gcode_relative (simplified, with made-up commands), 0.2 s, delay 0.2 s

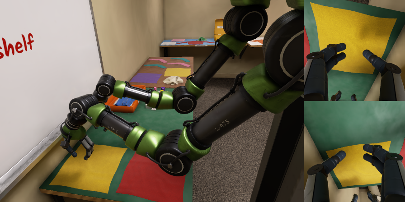R 690 -97 103, 0 0 -100, -100 7 0, 37, tips 0 -27 146, 12 27 147, -12 27 146. L 689 92 100, 0 0 -100, 100 7 0, 36, tips 0 27 146, 12 -26 147, -12 -26 147. Base. Camera 265 578 614, 21 -87 -46, -98 -20 -6

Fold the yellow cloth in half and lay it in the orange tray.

T1 G91 G1 X0.0 Y0.0 Z0.0 A0.0 B0.0 C0.0 S36.7
T2 G91 G1 X0.0 Y0.0 Z0.0 A0.0 B0.0 C0.0 S35.9
M100 (base) 1.0 20.9 0.0
